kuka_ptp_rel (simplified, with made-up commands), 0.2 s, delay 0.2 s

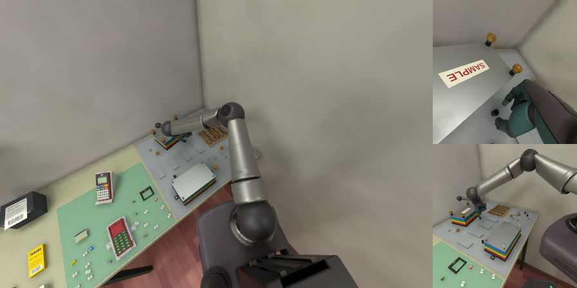R joints 7 74 55 76 77 -71 -69, 662 162 896, -1 0 -100, 79 -61 0, 15, tips 15 26 125, 15 68 125, 6 43 74, -10 40 66, -22 39 60. Torso joints 760. Base. Camera 15 133 1638, 58 -17 -80, -28 -96 0

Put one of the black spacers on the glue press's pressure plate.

GRIP(15.4)
